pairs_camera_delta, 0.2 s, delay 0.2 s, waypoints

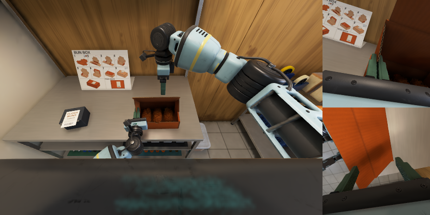R 9 -108 527, 0 64 77, 1 -77 64, 90. L -139 15 621, -9 -77 63, 99 -10 2, 2. Base. Head 0 50. Camera 1428, 0 -64 -77

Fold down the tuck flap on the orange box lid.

R: position x=-11 y=+2 z=+1 rotation rx=+0.8 ry=+0.4 rz=+0.5 | L: position x=+0 y=+0 z=+0 rotation rx=+0.0 ry=-0.1 rz=-0.2 grip=-2 | base forward=+0 left=+0 turn_left=+0.0 | head pan=+0.2 tilt=+0.0
